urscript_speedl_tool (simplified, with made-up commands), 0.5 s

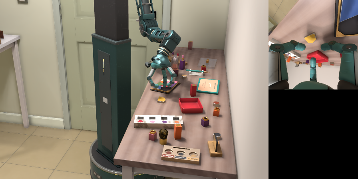R 142 648 1468, 10 91 -40, 96 2 28, 48, tips 0 -32 137, 27 16 137, -28 16 137. Base. Camera 710, 0 41 91, 100 0 0

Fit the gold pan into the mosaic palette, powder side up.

speedl(in_tool([-0.018, -0.025, 0.045, -0.25, 0.46, -1.53]), a=5)
rq_move(173)
set_thumb([0.000, 0.000, 0.000])
set_index([0.000, 0.000, 0.000])
set_middle([0.000, 0.000, 0.000])
set_base([0.000, 0.000, 0.000])
